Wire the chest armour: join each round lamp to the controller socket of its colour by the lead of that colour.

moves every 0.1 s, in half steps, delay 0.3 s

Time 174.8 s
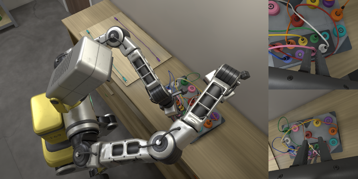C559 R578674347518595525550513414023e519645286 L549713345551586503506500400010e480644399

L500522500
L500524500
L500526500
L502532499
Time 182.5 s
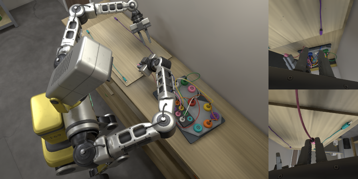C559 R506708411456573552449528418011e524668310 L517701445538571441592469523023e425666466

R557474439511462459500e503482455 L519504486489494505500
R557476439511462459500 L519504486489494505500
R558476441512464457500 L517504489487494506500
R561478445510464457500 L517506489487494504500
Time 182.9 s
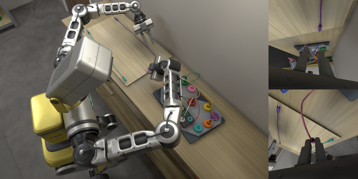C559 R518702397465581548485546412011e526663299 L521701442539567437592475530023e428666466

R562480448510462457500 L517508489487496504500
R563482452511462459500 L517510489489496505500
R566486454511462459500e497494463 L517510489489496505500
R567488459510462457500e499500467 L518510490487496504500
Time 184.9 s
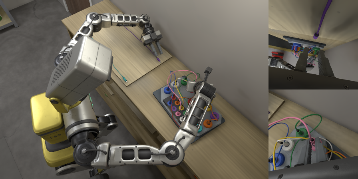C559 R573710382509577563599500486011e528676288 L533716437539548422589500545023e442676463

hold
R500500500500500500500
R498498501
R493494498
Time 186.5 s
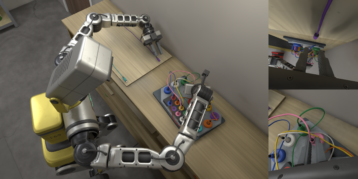C559 R571712381508577563599500486011e528677285 L533716437539548422589500545023e442676463

hold
hold
hold
R502502499 L500512500
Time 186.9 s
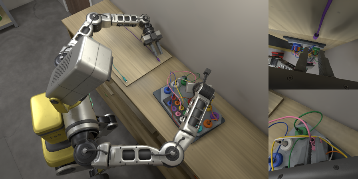C559 R573712382508577563599500486011e528678288 L533716437539548422589500545023e442676463

R502504499 L499524498500498500500
R500506500 L499532498
R500506500 L500532500500496500500
R500508500 L500528500
R500508500 L500520500
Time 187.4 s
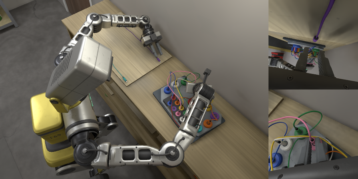C559 R573713382508577563599500486011e528678287 L533719437540548422589500545023e442678463

R500512500 L500512500
R500520500 L500508500
R500526500
R500530500 L500502500501500502476
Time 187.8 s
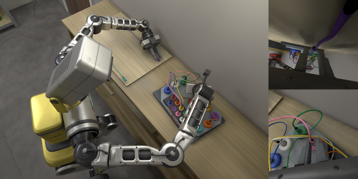C559 R573714382509577563599500486011e528679287 L533724437541548422588500547023e442680463

R500532500
R500538500 L502502501500500500500
R500538500
hold
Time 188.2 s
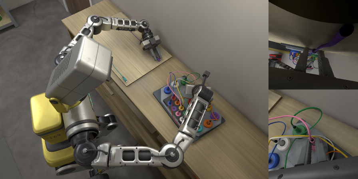C559 R573716382509576564599500486010e528681287 L533725437541548423588500547011e442680463

hold
hold
hold
L502504501
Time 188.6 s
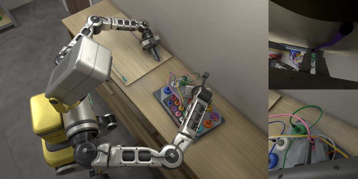C559 R573717382509576565599500486010e528681286 L533725437541548423588500547010e442680463

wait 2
R500514500e502492506
R500500500e502492506 Le502494499
R500498500e500490506 L502504501e502496499
Le501496498
hold
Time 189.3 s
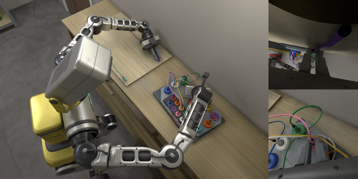C559 R573717382509576564599500486010e528680287 L533725437541548422588500547010e442680463

hold
R500498500500500500510
R500498500500500500508
R500498500
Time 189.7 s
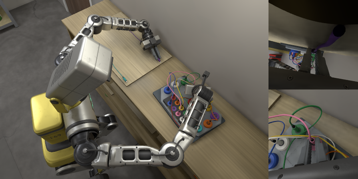C559 R573717382509577563599500486010e528679287 L533725437541548422588500547010e443680463

hold
R499500498 L500502500
R500490492 L498488494
R499478482 L495470485504502499500
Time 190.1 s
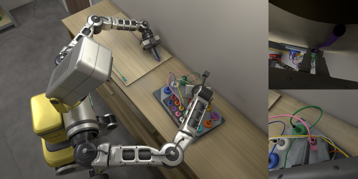C559 R573716382509577563599500486018e528679287 L533725437541548422588500547010e443680463

R499460469501504504500 L491454469512510492500
R499450463501508510500 L486452454521520486500
R506448463502516520500 L481454437530528481500
R511448467505522530505 L480456425536532479500
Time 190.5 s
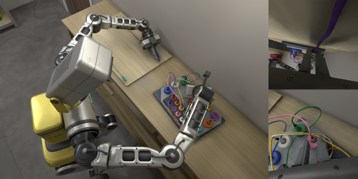C559 R572712378509577563599501485018e528677284 L532720433540550423590496544010e440676464

R519450467504526534500 L481460416537532477500
R525454465504528534500 L484464411539532476500e505448488
R526460467504526534500 L485466406539532478500
R524464468505524530500 L486466404539532478500
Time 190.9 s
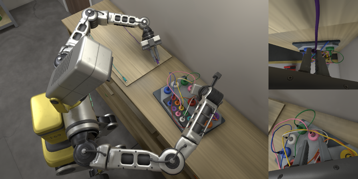C559 R575700371503577564593521471023e528673281 L528710418532563430594474520010e439668463

R521466471505518524500 L492470402539532478500
R519470472503514518500 L495470399540532480500
R514478477501508510500 L502472395542532479500e553426439
R509486483 L506474394542532479500e555422423
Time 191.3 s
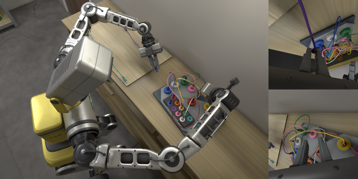C559 R580692364498575567580541456023e527670283 L525703398529577443589457487010e443656458

R505494490 L510474393540530482500e556426408
L513476390540530482500
L519478388542532481500
L525480388543532483500
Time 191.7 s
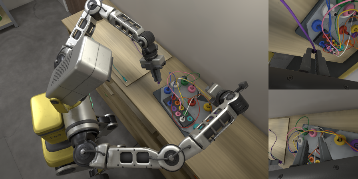C559 R582689360497574567576545454023e527669284 L526697375530588462575454453010e455640442

L532482388541532484500e548470361
L540488394541532484500e542486360
L553504432542534486500e537506385
R500500500 L560520476540534488500
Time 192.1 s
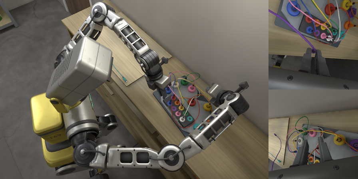C559 R582689360497574567577545454023e527669284 L532693351535592484555466424010e467631415

L549538525538532487500
L530550552536530487500
L513556552527522492500
L507556538515514495500
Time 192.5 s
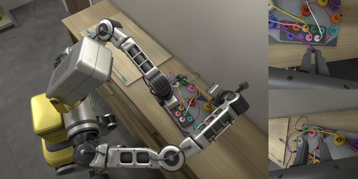C559 R582689360497574567577545454023e527669283 L543697344542591502532488406010e473634397

L502546520508506498500
L500532508
L501518502
hold
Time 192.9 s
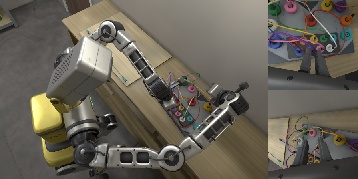C559 R582689360497574567577545454023e527669283 L545708352547588509520500402010e475636399

hold
hold
hold
hold
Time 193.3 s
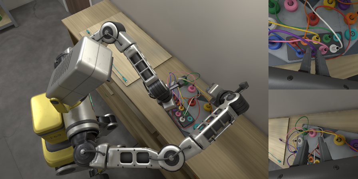C559 R582689360497574567577545454023e527669283 L545710353547588510520500402010e475636399

L498496501
hold
hold
hold
L500506500
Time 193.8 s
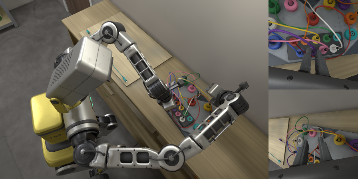C559 R582689360497574567577545454023e527669283 L545710353547588510520500402010e475636399

L501510498
L501512498
L500512500
L498512501
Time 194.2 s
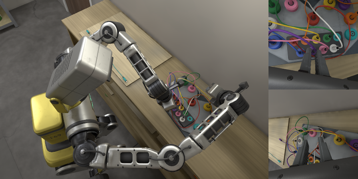C559 R582689360497574567577545454023e527669283 L545711353547588510520500402010e476637399

L500510500
L500508500
L500508500
L500514500
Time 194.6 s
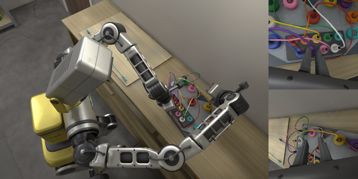C559 R582689360497574567577545454023e527669283 L545713353547588510520500402010e476637399

L499518498
L499524498
L500526500
L500532500
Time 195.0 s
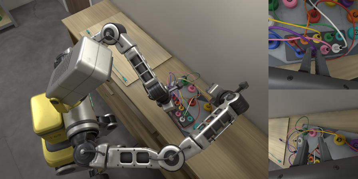C559 R582689360497574567577545454023e527669283 L545715353547588510520500402010e477638399

L500534500
L500530500
hold
hold
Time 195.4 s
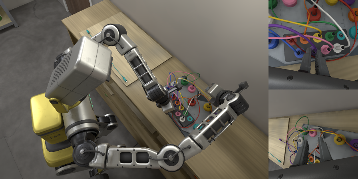C559 R582688360497574567577545454023e527669283 L545716353549587510520500402011e477638398

L500514500
L500502500e499500498
L500498500
hold
hold
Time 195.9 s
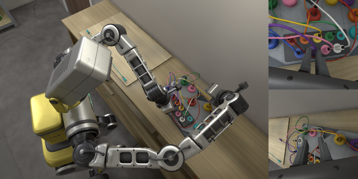C559 R582689360497574567577545454023e527669283 L545716353548587510520500402010e477638398

hold
R500500500500500500538 L500498500500500500510
L500498500500500500508
hold
